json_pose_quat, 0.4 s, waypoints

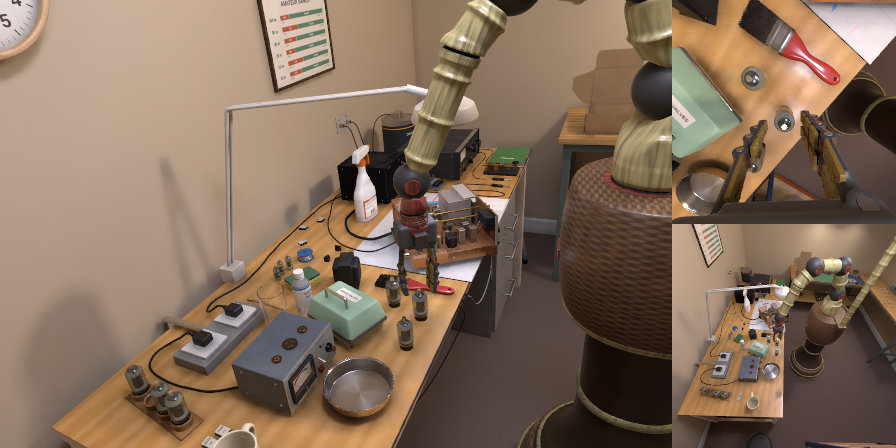R 511 160 100, 1 0 -100, -83 -56 0, 54. Base. Camera 232 1076 764, 42 -79 -44, -91 -40 -14
{"arm": {"position": [0.511, 0.160, 0.100], "rotation": [0.001, -0.883, 0.469, -0.003], "gripper": 0.054}, "base": [0.000, 0.000, 0.000]}

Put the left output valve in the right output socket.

{"arm": {"position": [0.571, 0.133, 0.124], "rotation": [-0.004, -0.883, 0.470, 0.000]}}
